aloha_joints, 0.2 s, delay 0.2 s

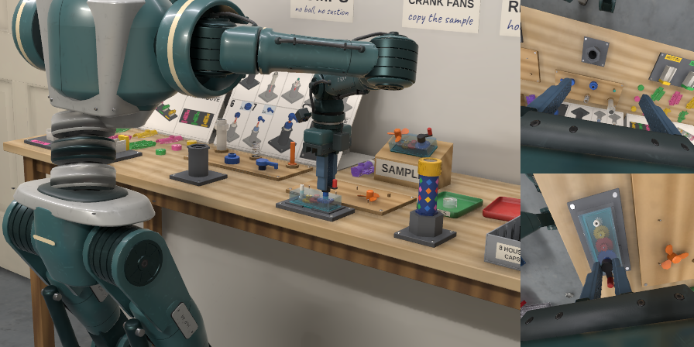R joints 86 59 -106 117 -101 74 -30, 384 -244 66, 0 0 -100, 100 0 0, 18. L joints 107 49 -85 109 106 -102 63, 410 198 305, 0 0 -100, 0 100 0, 110. Torso joints 403. Base. Camera -1061 -1267 562, 74 62 -26, 64 -77 1
[1.862, 0.851, -1.488, 1.907, 1.858, -1.787, 1.098, 1.00, 1.499, 1.026, -1.844, 2.051, -1.762, 1.297, -0.516, 0.16, 0.403, 0.000, 0.000, 0.000]

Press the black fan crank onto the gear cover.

[1.862, 0.849, -1.489, 1.904, 1.858, -1.788, 1.097, 1.00, 1.480, 1.017, -1.854, 2.038, -1.780, 1.278, -0.513, 0.00, 0.403, 0.000, 0.000, 0.000]
